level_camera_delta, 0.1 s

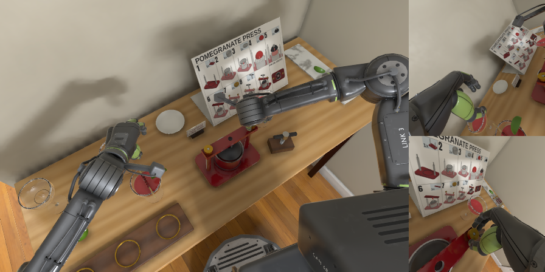R 147 721 465, 0 100 -1, 53 1 85, 28, tips 15 25 124, 24 68 126, 6 69 125, -10 40 66, -21 39 59. L -190 608 330, 0 95 31, -1 31 -95, 44, tips 15 -18 124, 24 -77 125, 7 -76 125, -10 -41 66, -21 -40 59. Base. Camera 915, -2 87 50, 100 2 0

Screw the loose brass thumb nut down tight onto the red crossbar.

R500500500500500500481t501510497i499496498m500495498r500500499l500500499 L500500500t500500500i500500500m500500500r500500500l500500500 B500500500
